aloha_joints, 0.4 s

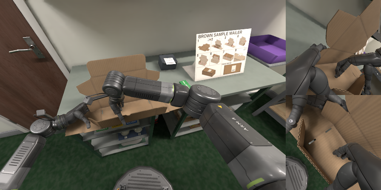R joints 78 -4 -81 85 65 -91 51, 372 141 879, -35 -25 -90, 73 53 -43, 96, tips 15 -16 121, 21 99 126, 5 100 125, -12 100 121, -28 100 105. L joints -14 41 12 107 121 -51 6, 381 248 900, 0 -99 -14, -100 0 1, 96, tips 15 36 106, 20 -125 109, 4 -130 108, -13 -131 104, -31 -125 83. Torso joints 270. Base. Head 3 45. Camera 100 7 1358, 66 4 -75, 6 -100 0
[-0.238, 0.717, 0.210, 1.871, 2.108, -0.896, 0.101, 1.00, 0.015, 0.036, 0.106, 0.020, -0.125, 0.109, 0.004, -0.130, 0.108, -0.013, -0.131, 0.104, -0.031, -0.125, 0.083, 1.354, -0.075, -1.420, 1.489, 1.130, -1.581, 0.885, 1.00, 0.015, -0.016, 0.121, 0.021, 0.099, 0.126, 0.005, 0.100, 0.125, -0.012, 0.100, 0.121, -0.028, 0.100, 0.105, 0.270, 0.000, 0.000, 0.000, 0.055, 0.790]

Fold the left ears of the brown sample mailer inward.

[-0.350, 0.545, 0.219, 2.003, 2.030, -0.647, 0.124, 1.00, 0.015, 0.036, 0.106, 0.021, -0.128, 0.108, 0.004, -0.130, 0.108, -0.013, -0.131, 0.104, -0.030, -0.124, 0.084, 1.343, -0.079, -1.431, 1.466, 1.135, -1.583, 0.879, 1.00, 0.015, -0.014, 0.122, 0.021, 0.102, 0.125, 0.004, 0.105, 0.125, -0.013, 0.100, 0.121, -0.028, 0.099, 0.105, 0.270, 0.000, 0.000, 0.000, 0.056, 0.790]
